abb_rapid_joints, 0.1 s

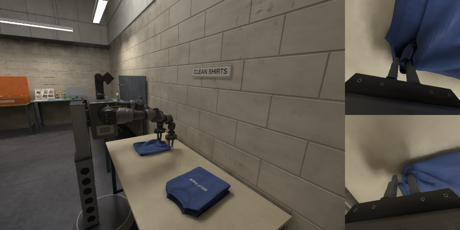R joints 85 -8 -131 35 -62 32 53, 646 -102 38, -5 0 -100, -100 2 5, 27. L joints 88 -1 -128 50 -60 24 -125, 629 125 36, -6 0 -100, -100 2 6, 19. Torso joints 765. Base. Camera -87 -1366 722, 50 84 -24, 86 -51 2
T_ROB_R: MoveAbsJ [85.5,-7.8,-131.4,35.0,-61.9,31.8,52.6], vmax, fine, tool0;
T_ROB_R: g_MoveTo 26.5;
T_ROB_L: MoveAbsJ [88.1,-0.5,-128.0,49.7,-60.0,24.5,-124.8], vmax, fine, tool0;
T_ROB_L: g_MoveTo 19.3;
Set_torso [765.1];
Set_base [0.0,0.0,0.0];

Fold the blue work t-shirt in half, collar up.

T_ROB_R: MoveAbsJ [85.5,-9.6,-134.5,31.9,-62.8,36.5,51.8], vmax, fine, tool0;
T_ROB_R: g_MoveTo 40.5;
T_ROB_L: MoveAbsJ [86.6,-4.4,-132.5,40.6,-60.4,31.7,-128.2], vmax, fine, tool0;
T_ROB_L: g_MoveTo 40.3;
